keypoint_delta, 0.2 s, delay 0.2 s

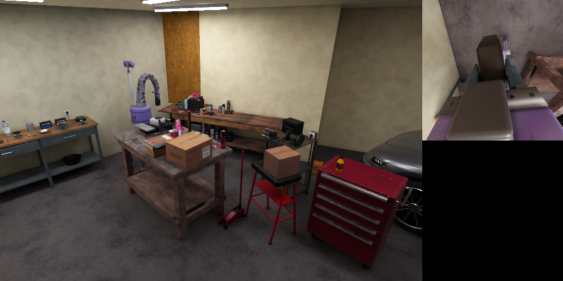R -965 1133 4423, -1 100 0, 84 1 -54, 54. Base. Camera 1391, 0 40 91, 100 0 0

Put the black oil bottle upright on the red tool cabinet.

R500498500507500495494500503 B386503497
